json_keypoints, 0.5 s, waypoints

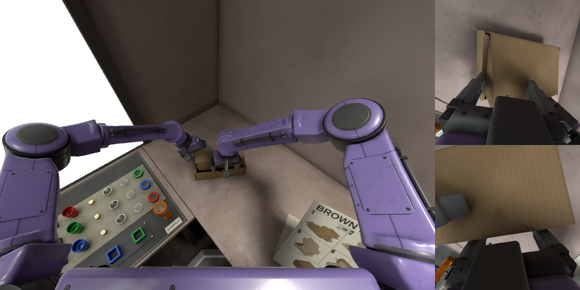R 497 -32 92, 9 2 -100, 14 -99 0, 94. L 549 73 108, 7 -47 -88, 13 -87 48, 93. Base. Head 0 52. Camera 122 1 736, 62 0 -79, 0 -100 0
{"right": {"points": [485.3, -34.4, 211.5, 488.6, 24.0, 92.3, 504.5, -88.7, 91.9]}, "left": {"points": [541.3, 129.9, 213.7, 556.7, 24.1, 135.2, 542.3, 122.4, 81.3]}, "base": [0.0, 0.0, 0.000], "head": [0.001, 0.907]}

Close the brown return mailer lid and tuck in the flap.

{"right": {"points": [481.6, -34.8, 209.8, 487.5, 23.3, 90.5, 503.4, -89.4, 90.7]}, "left": {"points": [543.2, 110.1, 205.7, 556.6, 15.3, 113.6, 541.2, 120.8, 73.3]}}
